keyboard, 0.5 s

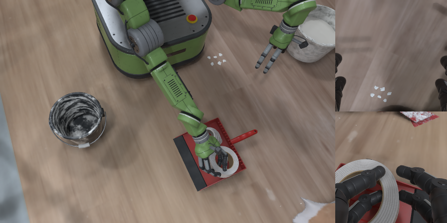R 263 1005 211, 50 62 -60, -77 0 -64, 14, tips 18 -15 147, 18 15 147, -18 16 143, -18 -17 144. L 477 859 634, 1 99 -14, -66 -10 -75, 126, tips 18 74 147, 18 -74 147, -18 -74 147, -18 74 147. Camera 1101, 6 91 41, 100 -7 0

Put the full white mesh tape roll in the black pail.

R> a8 r35 w3 i1 e3 j6 x1
